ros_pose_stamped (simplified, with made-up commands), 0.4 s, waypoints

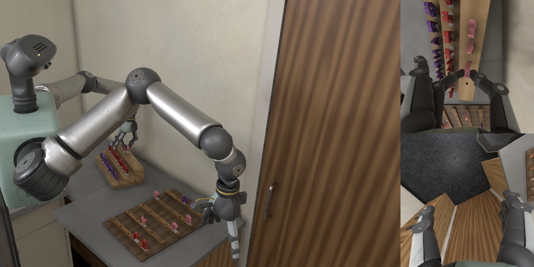R 502 -451 1297, 0 0 -100, 0 100 0, 126, tips 0 -75 145, 23 74 147, 0 74 147, -23 74 147. L 494 630 1013, -11 -2 -99, 99 12 -11, 5, tips 0 12 145, 23 -83 143, 0 -10 147, -23 -79 145. Base. Camera 100 -1130 2006, 38 81 -45, 92 -40 5
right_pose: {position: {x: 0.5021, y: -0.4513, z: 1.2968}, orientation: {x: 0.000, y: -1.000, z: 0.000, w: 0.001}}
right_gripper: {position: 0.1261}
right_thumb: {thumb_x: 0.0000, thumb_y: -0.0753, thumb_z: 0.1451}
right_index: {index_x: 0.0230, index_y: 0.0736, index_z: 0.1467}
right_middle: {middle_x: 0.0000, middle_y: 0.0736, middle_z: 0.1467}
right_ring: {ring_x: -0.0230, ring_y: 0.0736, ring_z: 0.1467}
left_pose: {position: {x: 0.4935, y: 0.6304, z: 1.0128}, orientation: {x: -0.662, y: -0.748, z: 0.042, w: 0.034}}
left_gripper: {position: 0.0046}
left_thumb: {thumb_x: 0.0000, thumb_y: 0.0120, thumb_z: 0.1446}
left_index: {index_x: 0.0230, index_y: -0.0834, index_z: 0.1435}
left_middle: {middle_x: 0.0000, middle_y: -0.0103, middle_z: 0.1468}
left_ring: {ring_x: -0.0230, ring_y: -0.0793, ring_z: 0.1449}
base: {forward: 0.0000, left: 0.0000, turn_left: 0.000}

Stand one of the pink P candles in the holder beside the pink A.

right_pose: {position: {x: 0.5011, y: -0.4509, z: 1.2974}, orientation: {x: 0.000, y: -1.000, z: -0.001, w: 0.001}}
left_pose: {position: {x: 0.4931, y: 0.6306, z: 1.0070}, orientation: {x: -0.662, y: -0.748, z: 0.041, w: 0.034}}
left_gripper: {position: 0.0000}
left_thumb: {thumb_x: 0.0000, thumb_y: 0.0018, thumb_z: 0.1410}
left_index: {index_x: 0.0230, index_y: -0.0880, index_z: 0.1394}
left_middle: {middle_x: 0.0000, middle_y: 0.0051, middle_z: 0.1404}
left_ring: {ring_x: -0.0230, ring_y: -0.0790, ring_z: 0.1451}
base: {forward: 0.0002, left: 0.0002, turn_left: 0.000}
